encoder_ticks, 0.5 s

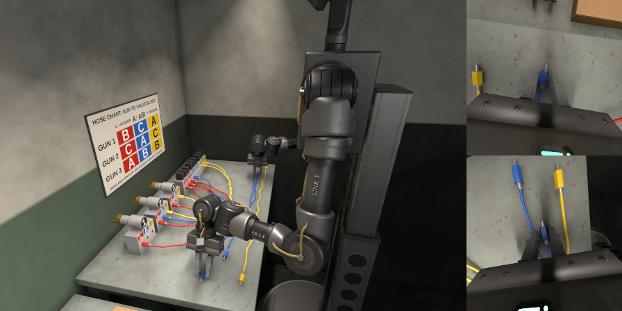R joints -8 25 -21 110 18 -99 90, 347 -367 870, 3 -31 -95, -99 -12 0, 21. L joints -3 21 -16 105 7 -101 98, 380 360 871, 1 31 -95, 100 -4 0, 25. Torso joints 937. Base. Camera 118 874 1512, 27 -88 -39, -96 -28 -2
1960,2334,1809,3301,2256,916,3069,21,2013,2282,1863,3245,2130,896,3163,25,937,0,0,2048

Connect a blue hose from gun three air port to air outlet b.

1955,2325,1816,3286,2258,939,3058,21,2012,2280,1861,3229,2132,915,3163,25,936,0,0,2048
